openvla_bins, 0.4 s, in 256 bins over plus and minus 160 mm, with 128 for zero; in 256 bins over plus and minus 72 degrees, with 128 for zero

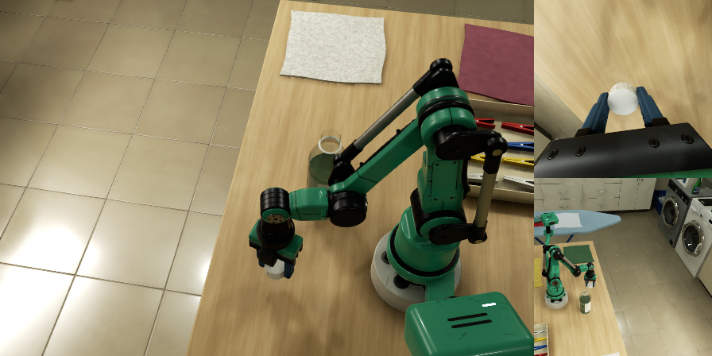R 15 143 989, 2 58 81, 89 36 -29, 36. Camera 1756, -2 -59 -81

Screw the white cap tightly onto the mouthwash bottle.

138 71 81 127 110 102 88
